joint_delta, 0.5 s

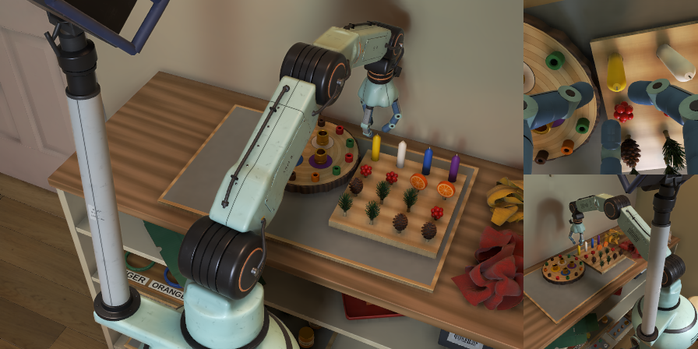R joints 4 50 59 1 65 124, 643 -50 140, 1 1 -100, -63 -78 -1, 33, tips 0 -25 146, 22 12 147, -21 12 146. Torso joints 296. Base. Camera -690 -456 1258, 64 35 -68, 45 -89 -4

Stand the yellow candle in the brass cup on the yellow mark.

R504515493498490497499t500501500i500500500m500501500
